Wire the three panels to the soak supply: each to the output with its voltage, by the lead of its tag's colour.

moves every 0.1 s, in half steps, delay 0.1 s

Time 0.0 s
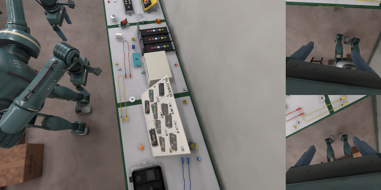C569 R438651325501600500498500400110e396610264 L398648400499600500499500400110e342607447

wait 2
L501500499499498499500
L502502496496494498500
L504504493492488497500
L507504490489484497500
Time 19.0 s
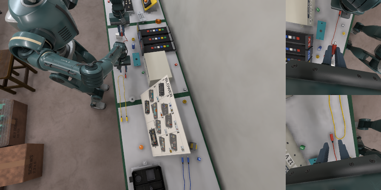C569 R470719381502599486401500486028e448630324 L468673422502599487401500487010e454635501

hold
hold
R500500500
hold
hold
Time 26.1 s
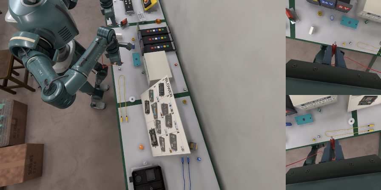C569 R470668364513599502518500402010e426617297 L456668438514599502518500402010e448627511

hold
hold
hold
R506508500 L504508502
R513522502 L513520505
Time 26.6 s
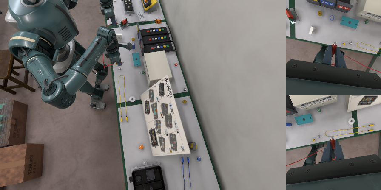C569 R470668364513599502518500402010e426617297 L456668438514599502518500402010e448627511

R525540503 L524536508
R537556504 L532550511
R547572505501500499500 L541564514
R552580508 L545572515501500499500e494532511
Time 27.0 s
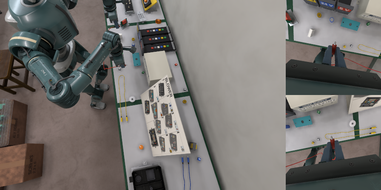C569 R475676364513599502518500402010e429621299 L461675440513599502518500402010e448632512

R555584508e518522513 L546574517e493530510
R554584507e530534529 L546574517e496530507
R554582507e532542533 L546574517
R552582508 L545574515
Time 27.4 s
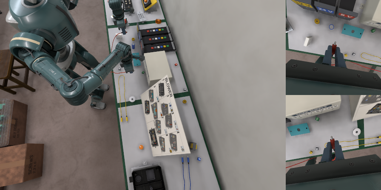C569 R487694365513599503518500402010e436628304 L471691443513599503518500402010e446639514

R548576507 L541570514
R539568507 L535562511
R534562507 L530558508e502518493
R528556506 L528554506
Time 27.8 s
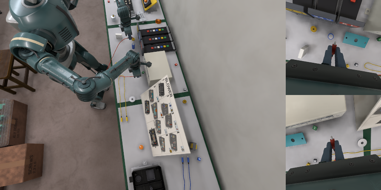C569 R497711367513599502518500402010e441637311 L480706446513599502518500402010e446646514

R524546505 L524548505
R520540503 L518540505
R514528503 L513526502501500499500
R508516503 L507518502
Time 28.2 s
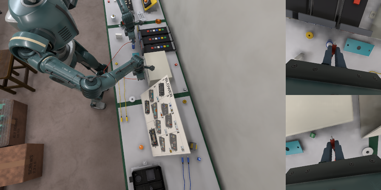C569 R502722368513599502518500402010e444643317 L485717447513599502518500402010e446650512

R504508502 L504508502
hold
hold
R500498500
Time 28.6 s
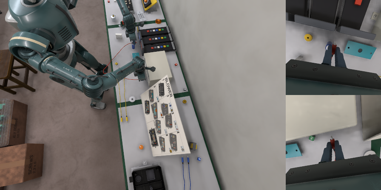C569 R503724368514599502518500402010e445645318 L486719447514599503518500402010e447651511

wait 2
R500502503 L502502496
R498504507 L503506492
R498506513 L506514486
R498508518 L506518480
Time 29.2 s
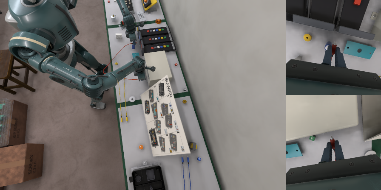C569 R503724369514599502518500402010e445645319 L487720446514599503518500402010e447651511

R498510524 L509522475
R499512528 L512526472
R501512527 L513524473
R502510523 L513520479
